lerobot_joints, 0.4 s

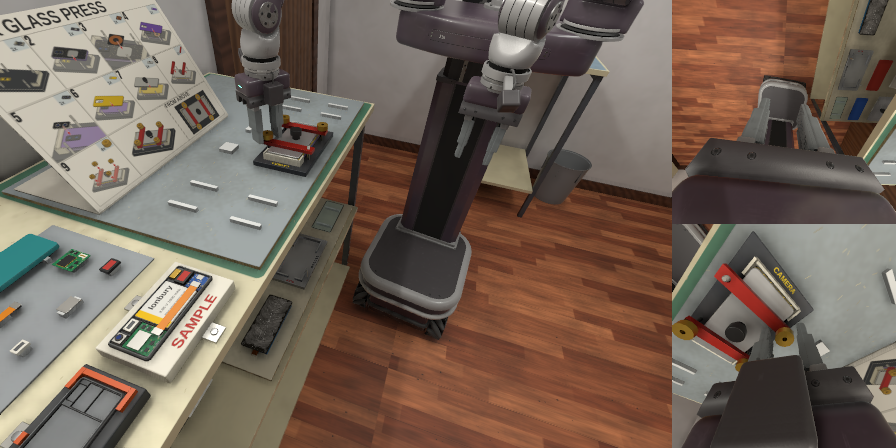R joints 21 45 29 73 0 33 -89, 485 -355 905, 1 0 -100, 92 -38 1, 36. L joints -21 31 25 100 1 24 -160, 411 53 947, -1 -1 -100, 0 -100 1, 40. Torso joints 787. Base. Camera 1017 42 1253, -68 -28 -68, -43 90 6
{"right_j1.pos": 21.3, "right_j2.pos": 44.7, "right_j3.pos": 28.6, "right_j4.pos": 73.0, "right_j5.pos": -0.1, "right_j6.pos": 33.3, "right_j7.pos": -88.9, "right_grip.pos": 38, "left_j1.pos": -20.8, "left_j2.pos": 31.4, "left_j3.pos": 25.0, "left_j4.pos": 99.6, "left_j5.pos": 1.2, "left_j6.pos": 24.3, "left_j7.pos": -160.4, "left_grip.pos": 42, "t1.pos": 786.6, "forward.pos": 0.0, "left.pos": 0.0, "turn_left.pos": 0.0}

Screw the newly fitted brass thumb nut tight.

{"right_j1.pos": 21.4, "right_j2.pos": 44.5, "right_j3.pos": 28.8, "right_j4.pos": 73.2, "right_j5.pos": 0.5, "right_j6.pos": 32.8, "right_j7.pos": -141.4, "right_grip.pos": 22, "left_j1.pos": -20.8, "left_j2.pos": 31.4, "left_j3.pos": 25.0, "left_j4.pos": 99.6, "left_j5.pos": 1.2, "left_j6.pos": 24.2, "left_j7.pos": -160.4, "left_grip.pos": 42, "t1.pos": 786.6, "forward.pos": 0.1, "left.pos": 0.0, "turn_left.pos": 0.0}
